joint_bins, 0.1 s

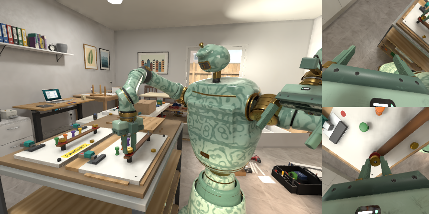R joints 130 8 -125 76 150 -82 158, 572 -44 91, -1 2 -100, -99 -15 0, 27. L joints 149 100 -88 134 146 -115 56, 369 373 253, 54 -22 -81, -38 -92 -1, 110. Torso joints 225. Base. Camera 809 489 376, -57 -79 -20, -81 58 2

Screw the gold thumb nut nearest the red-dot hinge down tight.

128 128 128 128 128 128 128 0 128 128 128 128 128 128 128 255 128 128 128 128
